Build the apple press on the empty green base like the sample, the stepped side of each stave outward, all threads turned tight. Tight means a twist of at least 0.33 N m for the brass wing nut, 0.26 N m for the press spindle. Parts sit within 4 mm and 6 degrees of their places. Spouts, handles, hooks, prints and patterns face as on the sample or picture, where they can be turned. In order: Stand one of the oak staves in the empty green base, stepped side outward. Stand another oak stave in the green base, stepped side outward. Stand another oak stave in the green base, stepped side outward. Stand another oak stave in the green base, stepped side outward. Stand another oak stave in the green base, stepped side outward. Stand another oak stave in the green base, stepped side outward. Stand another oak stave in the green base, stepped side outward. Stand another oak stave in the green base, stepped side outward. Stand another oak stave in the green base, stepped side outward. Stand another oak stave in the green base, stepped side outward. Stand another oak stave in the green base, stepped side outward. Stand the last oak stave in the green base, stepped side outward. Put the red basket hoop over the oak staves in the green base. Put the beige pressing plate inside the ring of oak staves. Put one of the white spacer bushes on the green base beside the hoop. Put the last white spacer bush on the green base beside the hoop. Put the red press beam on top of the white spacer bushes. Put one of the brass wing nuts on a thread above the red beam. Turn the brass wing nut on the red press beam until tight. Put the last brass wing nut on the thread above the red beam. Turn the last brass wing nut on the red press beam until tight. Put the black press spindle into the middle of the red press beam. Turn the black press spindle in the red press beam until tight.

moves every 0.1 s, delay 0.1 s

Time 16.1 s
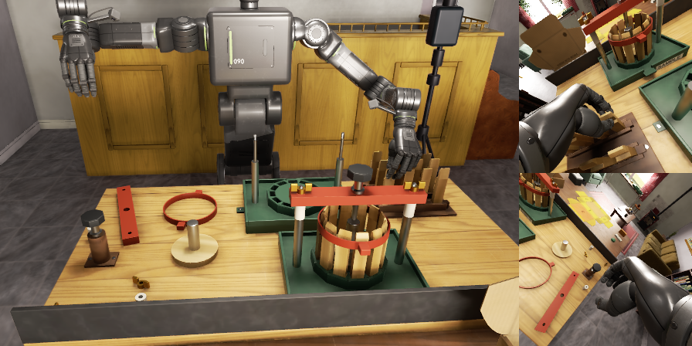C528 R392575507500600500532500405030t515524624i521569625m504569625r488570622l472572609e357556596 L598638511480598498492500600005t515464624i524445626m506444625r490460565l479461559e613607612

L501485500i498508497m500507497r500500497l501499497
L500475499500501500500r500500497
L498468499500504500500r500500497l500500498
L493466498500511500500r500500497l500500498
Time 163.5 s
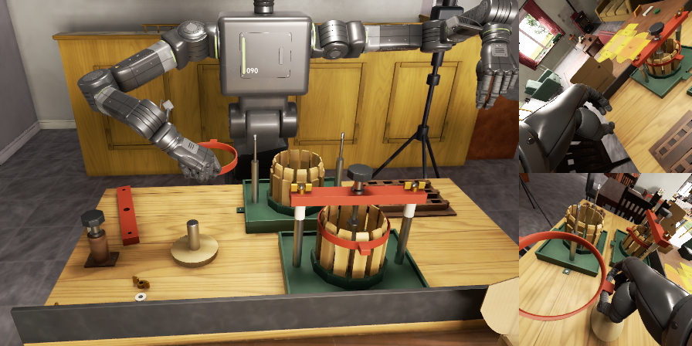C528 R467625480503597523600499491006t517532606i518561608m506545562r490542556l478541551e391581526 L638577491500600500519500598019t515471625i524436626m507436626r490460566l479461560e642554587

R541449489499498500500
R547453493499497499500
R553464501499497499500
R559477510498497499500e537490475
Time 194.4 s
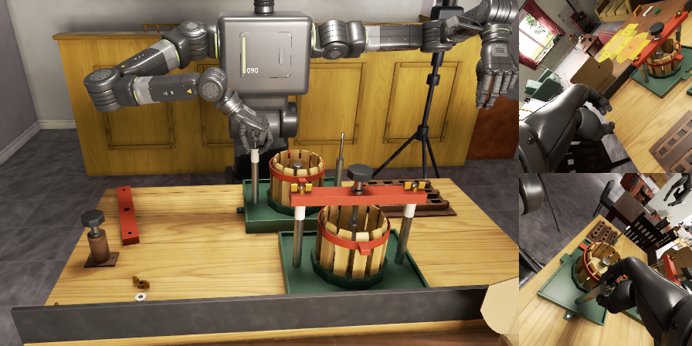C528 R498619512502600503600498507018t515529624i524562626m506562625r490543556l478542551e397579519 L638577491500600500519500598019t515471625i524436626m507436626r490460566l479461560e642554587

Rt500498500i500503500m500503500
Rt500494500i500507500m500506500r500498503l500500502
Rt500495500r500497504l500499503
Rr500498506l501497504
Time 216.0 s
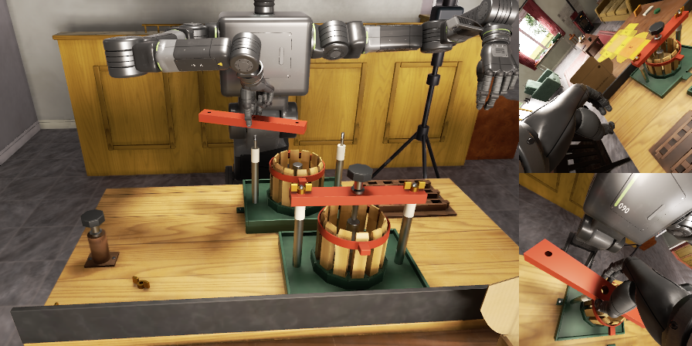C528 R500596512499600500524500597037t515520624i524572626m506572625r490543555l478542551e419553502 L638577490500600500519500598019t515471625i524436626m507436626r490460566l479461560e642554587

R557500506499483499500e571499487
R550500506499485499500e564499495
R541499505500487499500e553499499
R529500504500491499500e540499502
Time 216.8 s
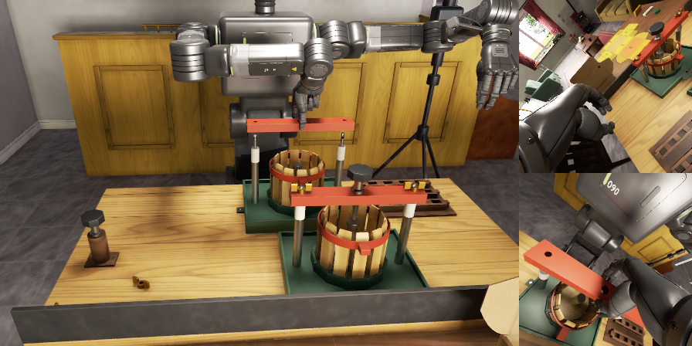C528 R530600514500600500492500600037t515520624i524572626m506572625r490543555l478542551e459554497 L638577490500600500519500598019t515471625i524436626m507436626r490460566l479461560e642554587

hold
hold
hold
R498499501500501500500
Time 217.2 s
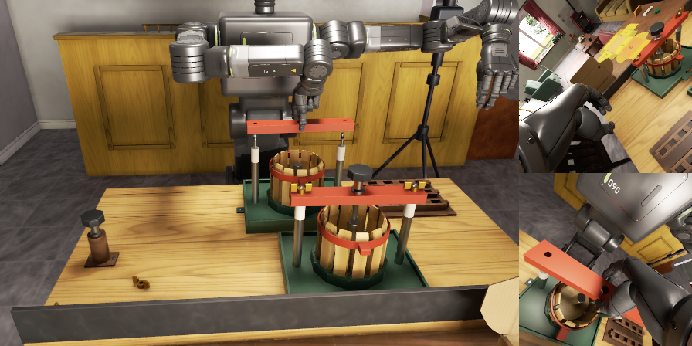C528 R530600514501600500493500600037t515520624i524572626m506572625r490543555l478542551e459555497 L638577490500600500519500598019t515471625i524436626m507436626r490460566l479461560e642554587

R498500501
R498502501501501500500
R498503501
hold
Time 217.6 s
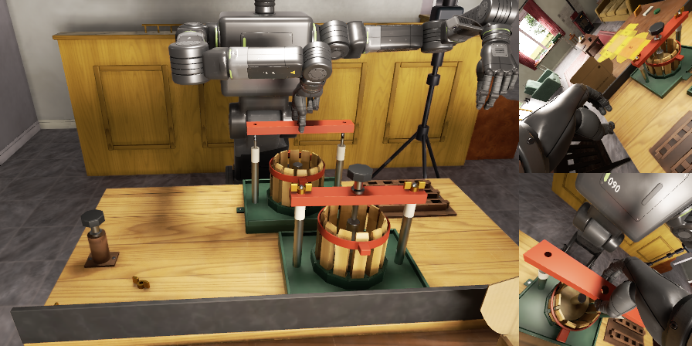C528 R530602514500600501494499600037t515520624i524572626m506572625r490543555l478542551e459556497 L638577490500600500519500598019t515471625i524436626m507436626r490460566l479461560e642554587

hold
hold
hold
hold
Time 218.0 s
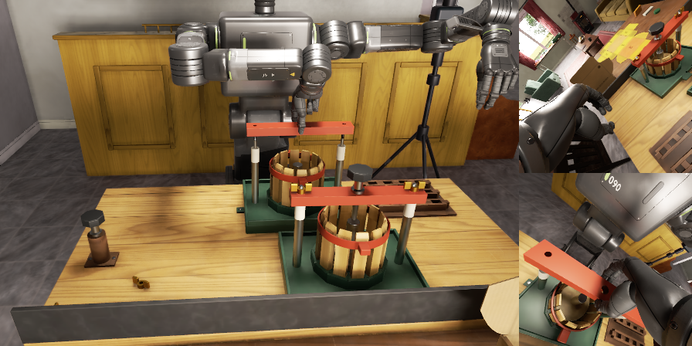C528 R530602514500600501494499600037t515520624i524572626m506572625r490543555l478542551e459556497 L638577490500600500519500598019t515471625i524436626m507436626r490460566l479461560e642554587

R499498501
R499498501499499500500
R499499501
hold
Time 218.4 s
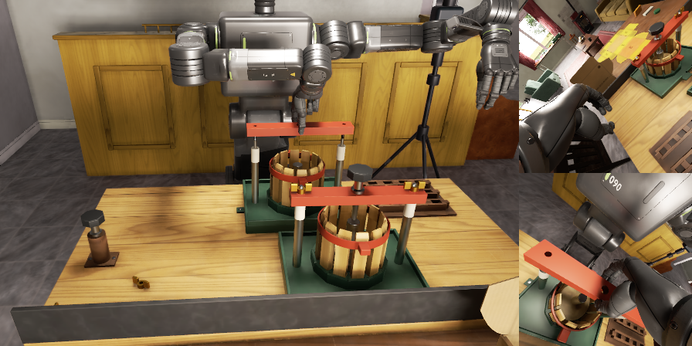C528 R530603514500600501493500600037t515520624i524572626m506572625r490543555l478542551e459556497 L638577490500600500519500598019t515471625i524436626m507436626r490460566l479461560e642554587

R499501501
R499503501
R499504502
R499503502
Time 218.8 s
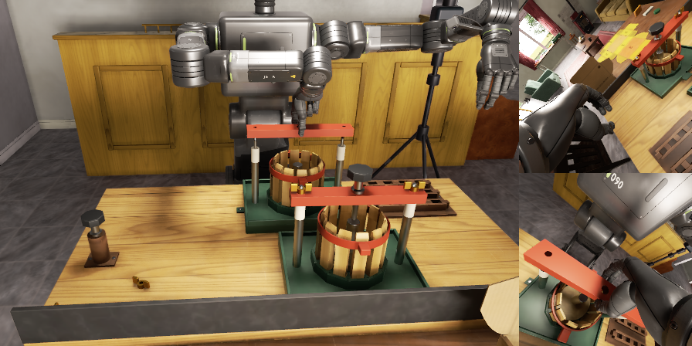C528 R530604514500600500493500600037t515520624i524572626m506572625r490543555l478542551e459557497 L638577490500600500519500598019t515471625i524436626m507436626r490460566l479461560e642554587

R498501501
hold
hold
hold
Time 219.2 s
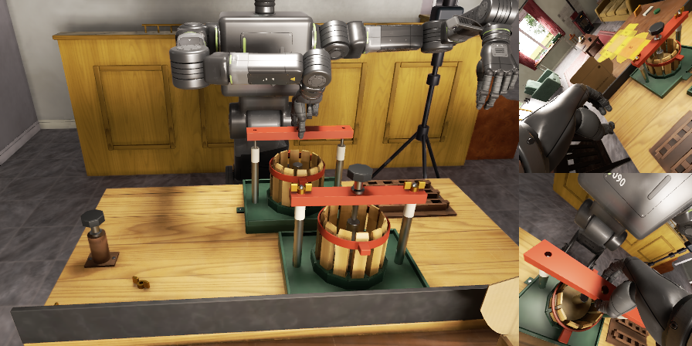C528 R530606514500600500493500600037t515520624i524572626m506572625r490543555l478542551e459558497 L638577490500600500519500598019t515471625i524436626m507436626r490460566l479461560e642554587

hold
R499502501
R499508501
R499512502
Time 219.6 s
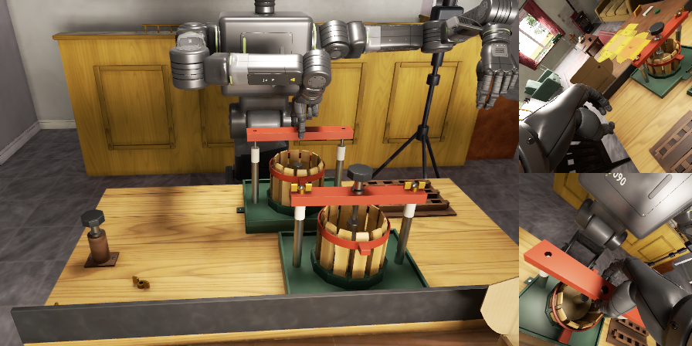C528 R530607514500600500493500600037t515520624i524572626m506572625r490543555l478542551e459558497 L638577490500600500519500598019t515471625i524436626m507436626r490460566l479461560e642554587

R499512502e503504500
R499510501e503503500
R499508501e500504501
R499503501e500504501
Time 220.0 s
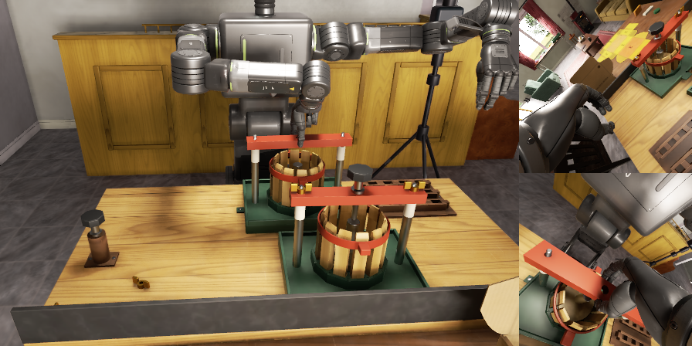C528 R530613514500600500493500600037t515520624i524572626m506572625r490543555l478542551e459561497 L638577490500600500519500598019t515471625i524436626m507436626r490460566l479461560e642554587

Re502499500
hold
hold
hold
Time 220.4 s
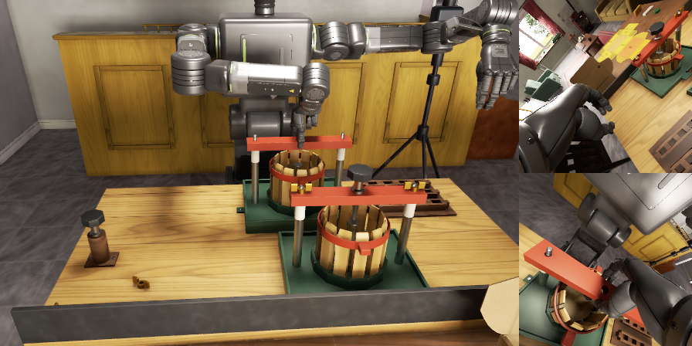C528 R530613514500600500493500600037t515520624i524572626m506572625r490543555l478542551e459562497 L638577490500600500519500598019t515471625i524436626m507436626r490460566l479461560e642554587

R499499501t501511498i499494499m500495498
Rt501500500i500499500m500499500
Rt500499500i500501500m500501500
Rt500499500i500502500m500502500
Rt500499500i500503500m500503500
Rt500498500i500503500m500503500
Rt500494500i500506500m500506500r500498504l501498502
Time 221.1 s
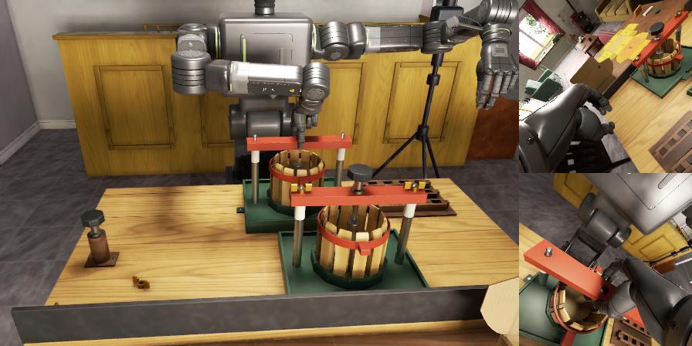C528 R530613515500600500493500600042t515518624i524575626m506575626r490543555l478542551e459562497 L638577490500600500519500598019t515471625i524436626m507436626r490460566l479461560e642554587

Rt500496500l501498503
Rr500498507l501498505
hold
R498495501r500500502
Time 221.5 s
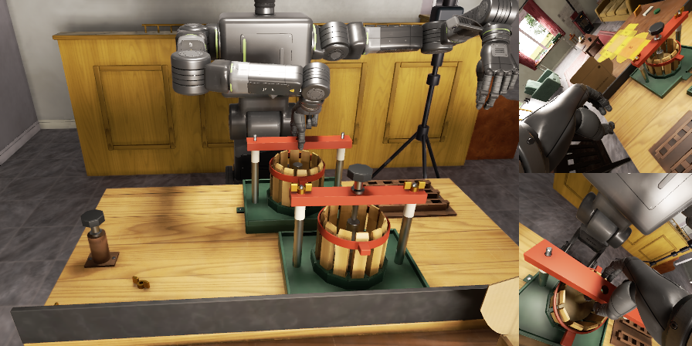C528 R530613515500600500493500600052t515513625i524580626m506581626r490541560l479539554e459562497 L638577490500600500519500598019t515471625i524436626m507436626r490460566l479461560e642554587

R498486500500501500500r500500502l500500502
R495479497500505500500
R489479492500511500500r500500502l500500502
R480483485500520500500t500506500i500494500m500494500r500500502l500500502
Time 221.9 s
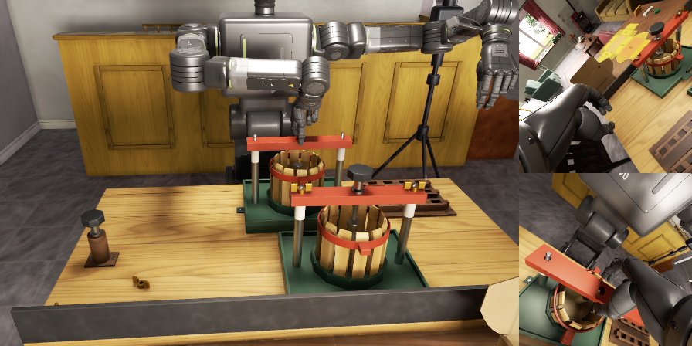C528 R529609514500600500496500600053t515513624i524580626m506581626r490541564l479539557e458559497 L638577490500600500519500598019t515471625i524436626m507436626r490460566l479461560e642554587

R470488477500530499500t500511500i500489500m500489500e452492500
R463492470500538500500t500505499i499497499m500497499e438493505
R459493466500542500500t500500499i500498500m500498500e435494510
R457494465500544500500t500503500i500497500m500496500e435494516
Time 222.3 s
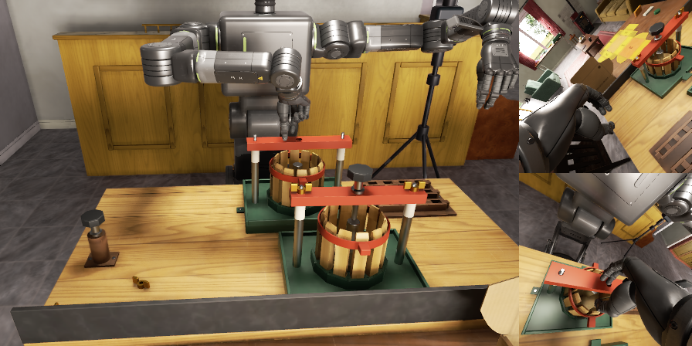C528 R518603505500600500535500594037t515521624i524573626m506573625r490541566l478539559e438556498 L638577490500600500519500598019t515471625i524436626m507436626r490460566l479461560e642553587

R457493465500545500500t500503500i500495500m500495500e437494521
R458490465500546500500e442491525
R457494465500546500500t500503499i500497499m500497499e449493527
R457493464500546500500t501511498i499493499m500494498r500500498l501500498e454491529
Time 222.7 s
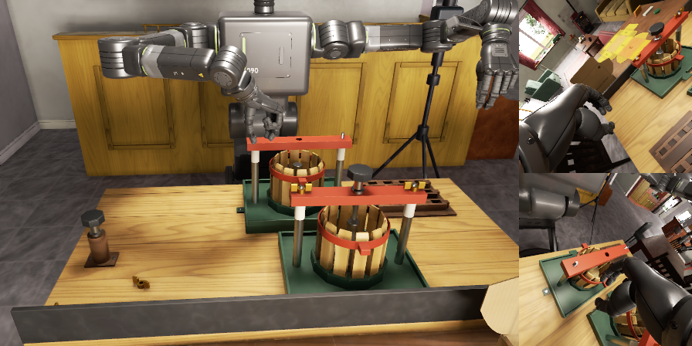C528 R501601490500600500585500553032t515523624i524570625m506570625r490541566l478539559e412554506 L638577490500600500519500598019t515471625i524436626m507436626r490460566l479461560e642554587

R456499464500546500500t500499500i500499500m500499500r500499500l501500500e460492529
R457508465500545500500t500505500i500498500m500498500r500500499l500500499e467495527
R458516465500545500500t499496501i500504500m500504501r500500501l500500501e472497525
R459526466500544500500m500503501e479500520
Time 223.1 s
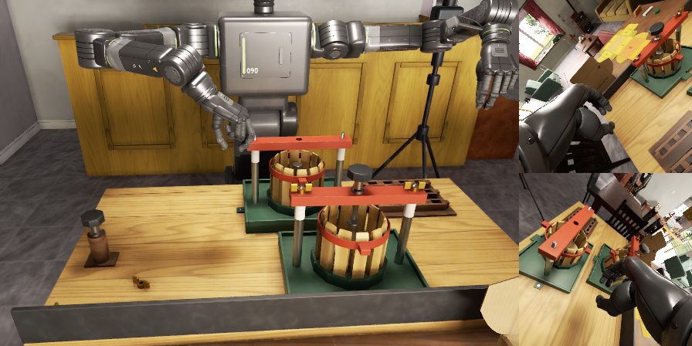C528 R483601474500600500600500490025t515527623i524566625m506567625r490540565l479539559e395551517 L638577491500600500519500598019t515471625i524436626m507436626r490460566l479461560e642554587

R460535467500542501500
R461541468500541501500i500501501
R464542469499539501500
R463543469499539500500
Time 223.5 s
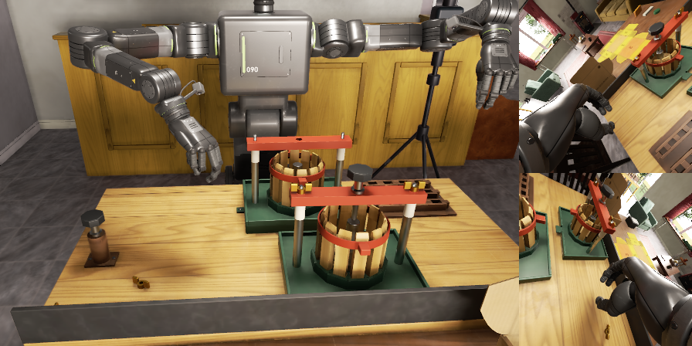C528 R467614460500600501576500435030t515525624i523569625m506569625r490540566l479539559e389552524 L638577491500600500519500598019t515471625i524436626m507436626r490460566l479461560e642553587

R464543469500539500500
R464543470500539501500
R464544469500540501500e514521486
R464544469499539501500e518522484
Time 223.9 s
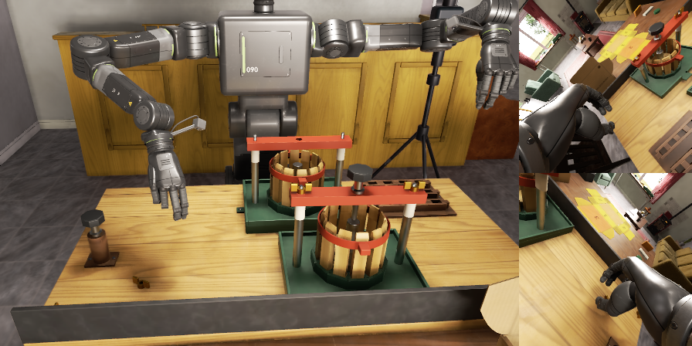C528 R452632447501600501530501405030t515525624i523569626m506569625r490540566l479539559e390559522 L638577491500600500519500598019t515471625i524436626m507436626r490460566l479461560e642553587

R464543469499539501500e522526483
R468537473499535501500e525524482
R474533478500529501500
R482527485500521501500
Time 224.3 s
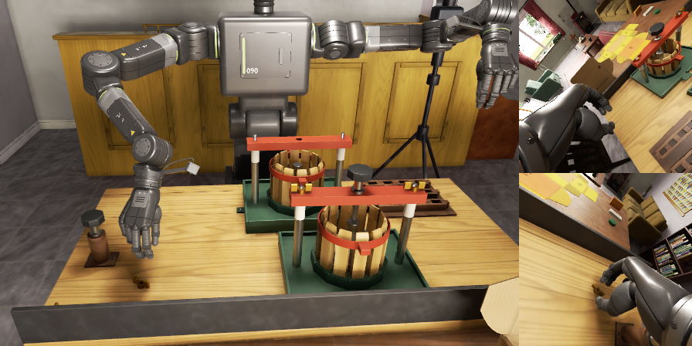C528 R438649435501600500477500403030t515525624i523569626m506569625r490540566l479539559e398569516 L638577490500600500519500598019t515471625i524436626m507436626r490460566l479461560e642554587

R490523492500512501500
R496517498500505501500
R499507500
R499501501
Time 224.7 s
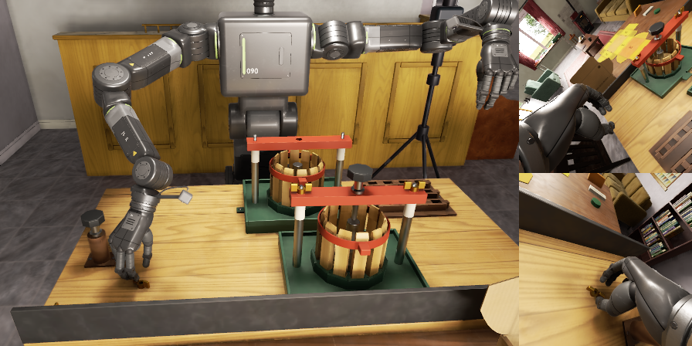C528 R433659430500600500458500409030t515525624i523569626m506569625r490540566l479539559e404575512 L638577490500600500519500598019t515471625i524436626m507436626r490460566l479461560e642554587

hold
hold
R499509501
R499518500500501500500
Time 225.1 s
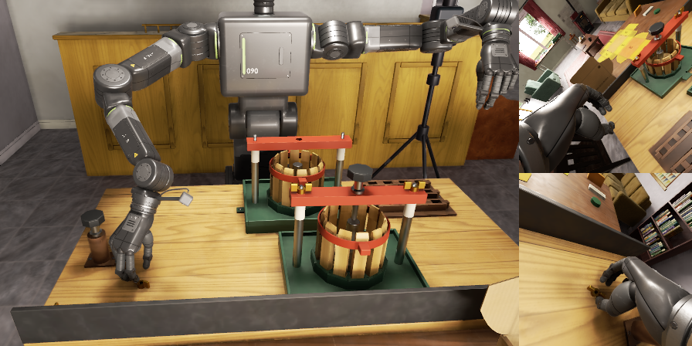C528 R433660430500600500457500410030t515525624i523569626m506569625r490540566l479539559e405576512 L638577490500600500519500598019t515471625i524436626m507436626r490460566l479461560e642554587

R499522500
R499517500t500502501i500496500m500497500
R499509501t500504501i500494500m500495500
Ri500494500m500494500
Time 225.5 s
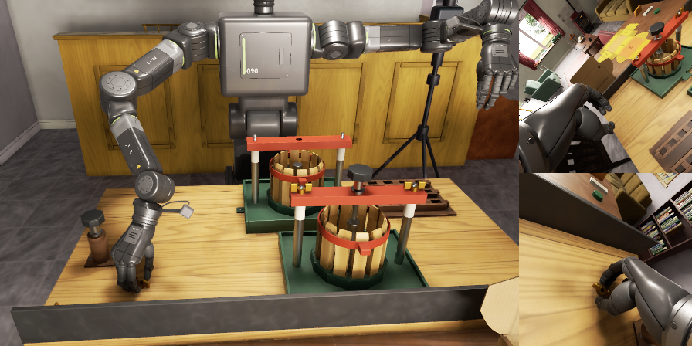C528 R432668430499600500456500410027t515525624i523567626m506568626r490540566l479539559e408580512 L638577490500600500519500598019t515471625i524436626m507436626r490460566l479461560e642554587

R500501502t500506500i500493500m500494500
Rt501506500i500493500m500494500
Rt501507500i500493500m500494500
Rt501507499i500493499m500494499
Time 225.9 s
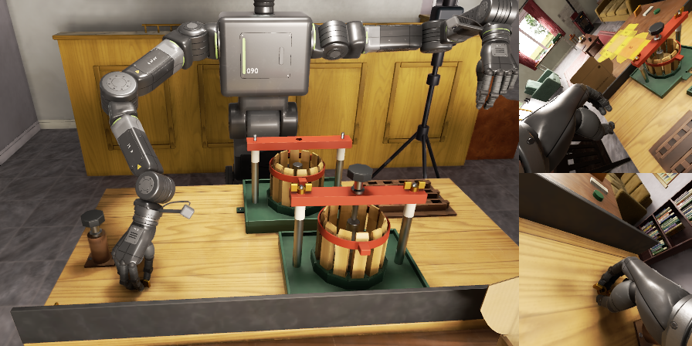C528 R433668430500600500457500410015t514530625i523559626m506560626r490540566l479539559e408581512 L638577491500600500519500598019t515471625i524436626m507436626r490460566l479461560e642554587

Rt501504499i500497499m500499499
Rt501511497i499496498m500497498
Rt502518494i499494497m499494497r500500497l500500498
R498500501t502522493i498491497m499492497l501500497
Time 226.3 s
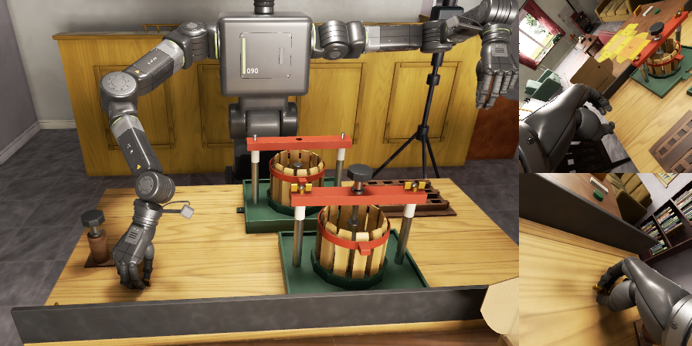C528 R433668430500600500457500410012t514531625i524556626m507559625r490540566l479539559e408581512 L638577491500600500519500598019t515471625i524436626m507436626r490460566l479461560e642554587

R499494501m499491496r500500497
R500487501t502519494i498491497r500500497l501501497e495490501
R506478504499496499500t502513496i499493497m500493496e491485501
R513473510500491500500m500493497r499500497l500500498
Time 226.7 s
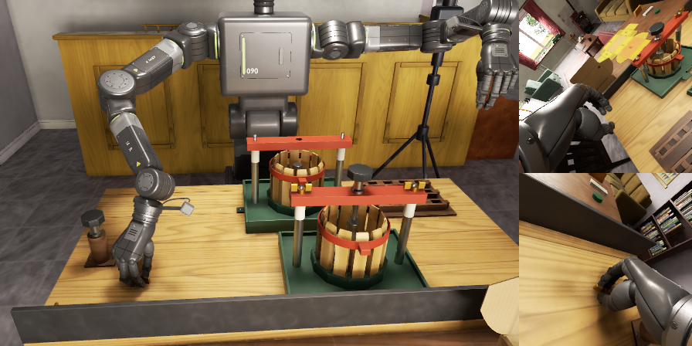C528 R433665430500600500457500410010t514533625i524556626m506559625r491540561l479540555e407579512 L638577490500600500519500598019t515471625i524436626m507436626r490460566l479461560e642554587

R524469518500484500500r499500497l500500498
R534467524500478500500l500500498
R539465528500474499500t502515496m500492497r500501498l500501498
R542463529500472499500t502516495i498492497r500501498e486478507
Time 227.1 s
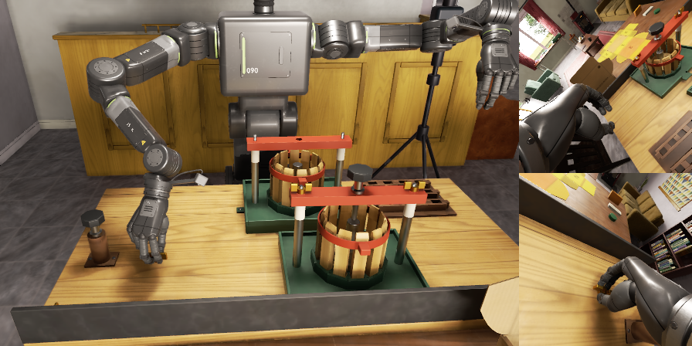C528 R445652438500600500481500402010t514532625i524556625m506559625r490540558l479540553e400572515 L638577490500600500519500598019t515471625i524436626m507436626r490460566l479461560e642554587

R543463530500471500500t503518494m499491496l500501499e491478504
R544462531501471500500t503519494i497491497m499490496r500501499l500501499e494476502
R543463530501471500500m499490495
R544463530501471499500r500502499
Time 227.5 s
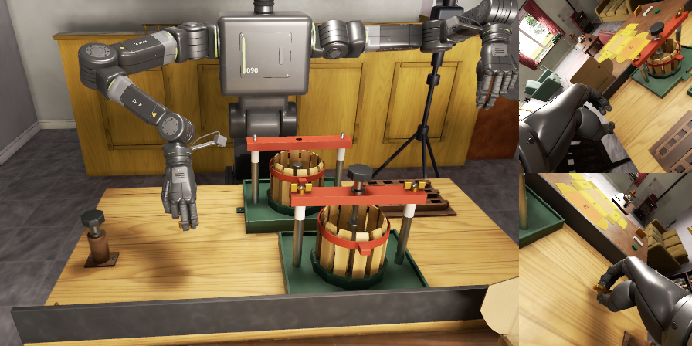C528 R462637450499600500521500402010t515533625i524556625m506559626r490541557l478541551e396563517 L638577491500600500519500598019t515471625i524436626m507436626r490460566l479461560e642554587

R544462530500471499500
R544462530500471499500
R545463531501471500500e511477492
R545464531501471500500e515476490
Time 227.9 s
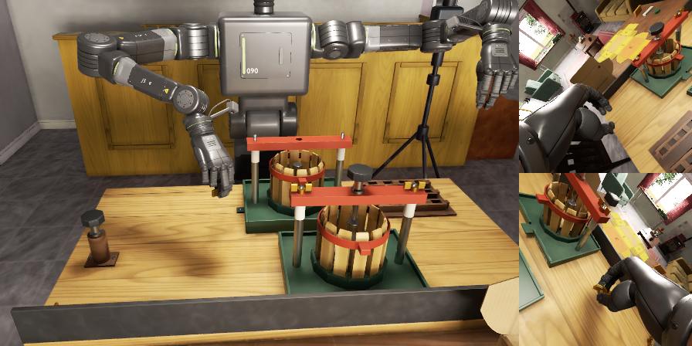C528 R481622463500600499559500419010t515532625i523556626m506558625r490543556l478542551e396555516 L638577491500600500519500598019t515471625i524436626m507436626r490460566l479461560e642554587

R547468532501469499500e519480488
R547473533501468499500t501517495i499492497m500492497
R549478534500467499500t502519494i499491497m500491496
R550484534500467500500
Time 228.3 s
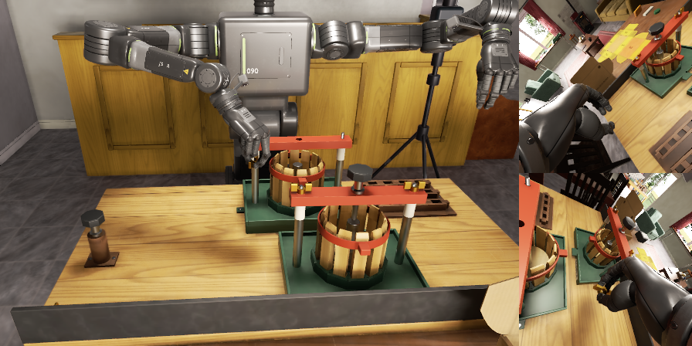C528 R501609476500600500588500453010t515532625i524556626m506559625r490543556l478542551e404547511 L638577491500600500519500598019t515471625i524436626m507436626r490460566l479461560e642554587

R551489535500467500500
R553491536500466499500t502516495i498492497m499492496
R552492536500466499500t501513496i498494498m499493497e549508481
R552492536500465500500t502514496e555509483
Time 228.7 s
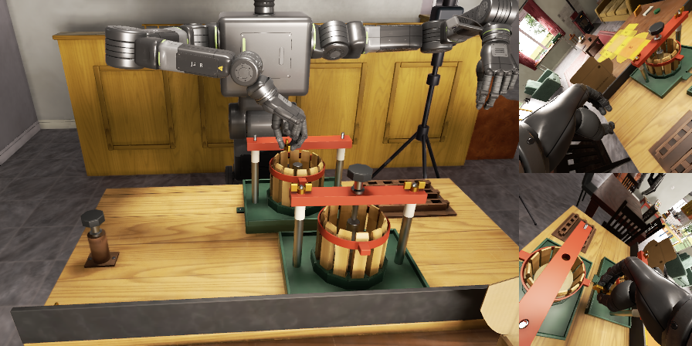C528 R523605491500600500600500499010t515532625i524556626m507559625r490543556l478542551e420548503 L638577490500600500519500598019t515471625i524436626m507436626r490460566l479461560e642554587

R552492536500465500500t502516495i498492497m499492496e562512486
R552492537501465499500t502518494m499491496e564512491
R549492535500467499500t502519494i498491497
R546493533500470499500
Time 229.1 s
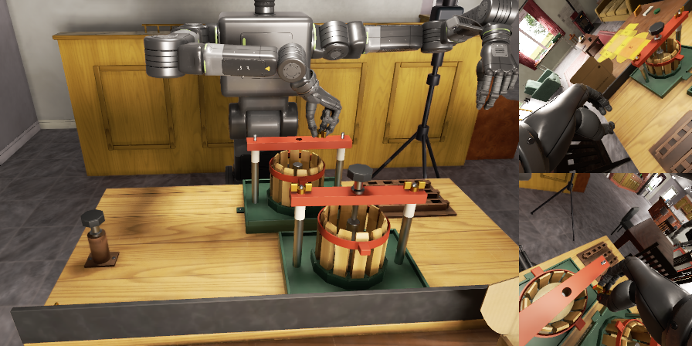C528 R545602506500600501588500548010t515532625i524556626m506559625r490543556l478542551e444552497 L638577490500600500519500598019t515471625i524436626m507436626r490460566l479461560e642554587

R537494527500475499500i498491496
R527496520500481499500
R516502512500489499500
R507508507500495500500t502516495i498492497m500492496
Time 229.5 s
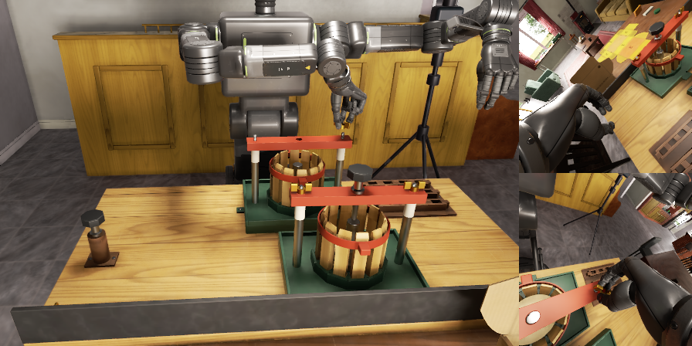C528 R560600516500600501568499574010t514533625i524556625m506559625r490543556l478542551e467556499 L638577491500600500519500598019t515471625i524436626m507436626r490460566l479461560e642554587

R501507502499498500500t502513496i498494498m500493497
R499503501
hold
R499499501
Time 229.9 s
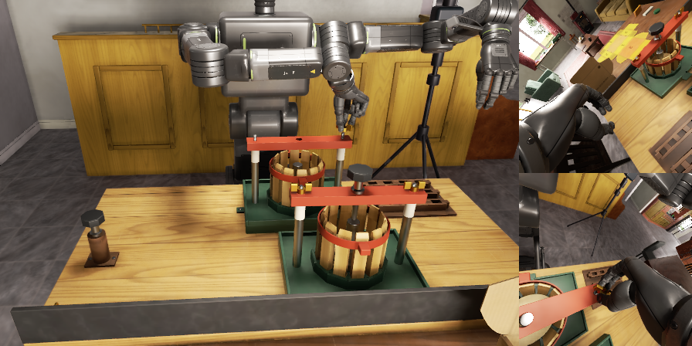C528 R561603517500600500565500576011t515532625i523556626m506559625r490543556l478542551e470557500 L638577490500600500519500598019t515471625i524436626m507436626r490460566l479461560e642554587

hold
hold
R498499502500500499500
R497500502
R498502501
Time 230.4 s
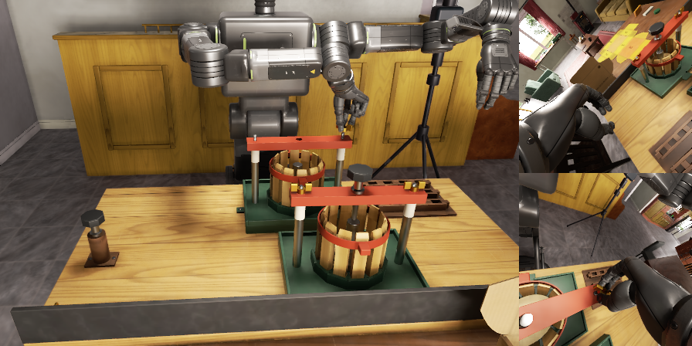C528 R561603517501600500565499576011t515532625i523557626m506559625r490543556l478542551e470558499 L638577490500600500519500598019t515471625i524436626m507436626r490460566l479461560e642554587

R499504501e502501501
R499505501e502501501
R499506501e502503501
R498510501e502504500
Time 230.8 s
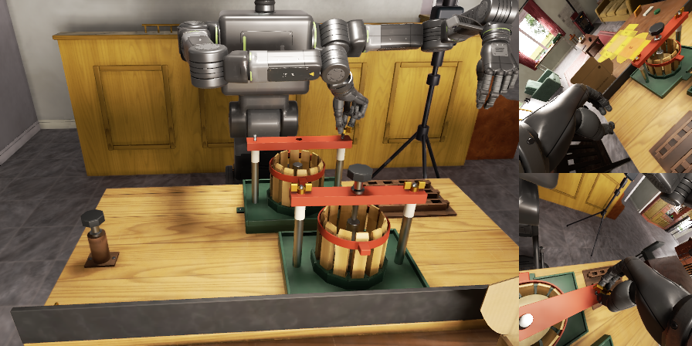C528 R561605517501600500565499576011t515532625i523557626m506559625r490543556l478542551e470558499 L638577490500600500519500598019t515471625i524436626m507436626r490460566l479461560e642553587

R498508501
hold
Rt501514496i499493498
hold
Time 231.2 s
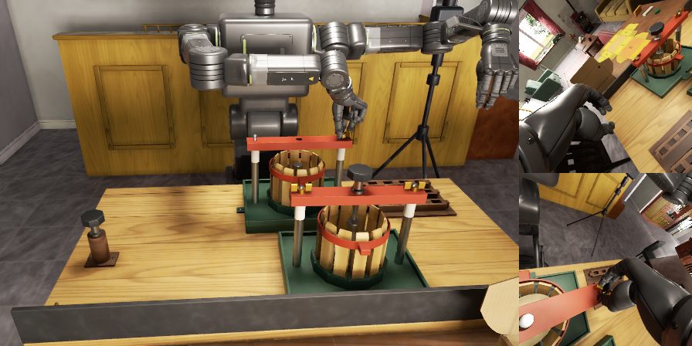C528 R561608517501600500565499576011t515532625i523556626m506559625r490543556l478542551e469559499 L638577491500600500519500598019t515471625i524436626m507436626r490460566l479461560e642554587

Rt500514496
R499499500500502500500
R499499500500512500500
R499499501500523500500
R499499501500533499500
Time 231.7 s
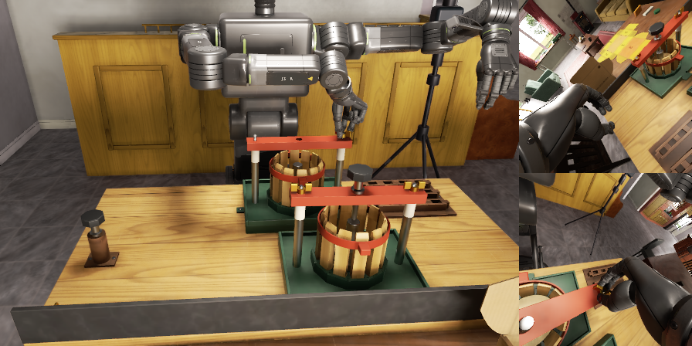C528 R561608517501600500570499571010t514532625i524556626m506559625r490543556l478542551e468559499 L638577491500600500519500598019t515471625i524436626m507436626r490460566l479461560e642554587

R500499500500538499500e486460500
R500499500500539500500t505514496
R500499500500537500500e498461505
R500500501500535500500t505516495i498493497m500491496e502485503
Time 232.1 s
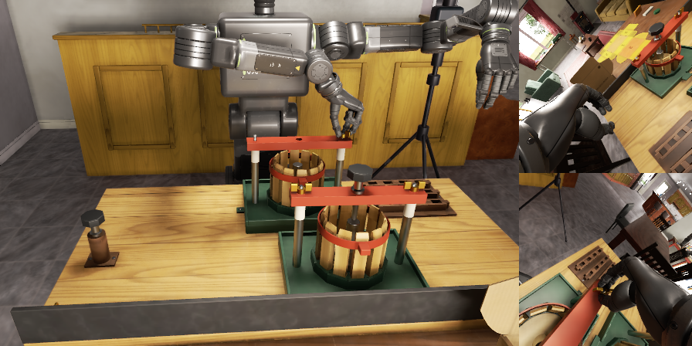C528 R561608517501600500596499528010t512533624i524555626m506559626r490543556l478542551e462544499 L638577491500600500519500598019t515471625i524436626m507436626r490460566l479461560e642554587

R499499501500535500500t505516495e502505499
R499500500500539500500t506518495i498493497m500490496e507524497
R500499500500543499500t506518494i498492497m499489495e514540497
R500499500500541499500e520546500
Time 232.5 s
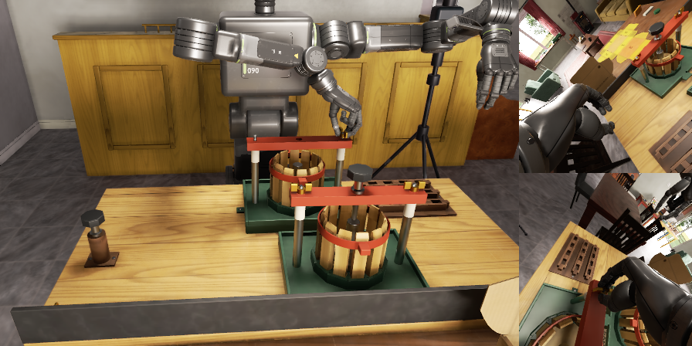C528 R561608517500600499598500478010t512533624i523555625m507559625r490543556l478542551e462545499 L638577490500600500519500598019t515471625i524436626m507436626r490460566l479461560e642554587

R500499500500535500500t505516495i499493497m499491496e523532503
R499499500500522500500t502507499i500497499m500497499
Rt500499500i500501500m501501500
R499499501500502501500t500499500m501501500
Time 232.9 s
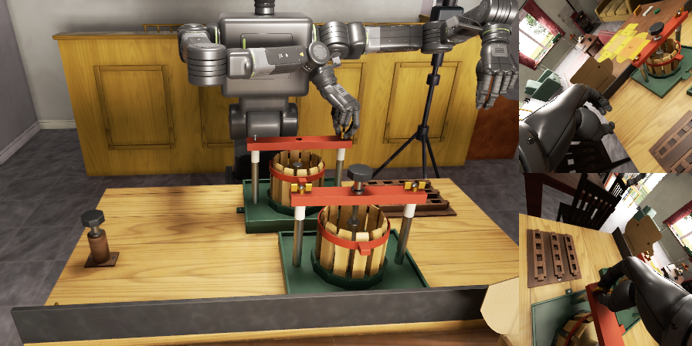C528 R561608517501600499577498436010t512532625i524555625m506559625r490543556l478542551e469557499 L638577491500600500519500598019t515471625i524436626m507436626r490460566l479461560e642554587

Rt501499500i499502500m501502500
Rt501498500i500503500m500502500
Rt501496500i500505500m500504500
Rt501492500i500513500m500509500r500499502l500499504
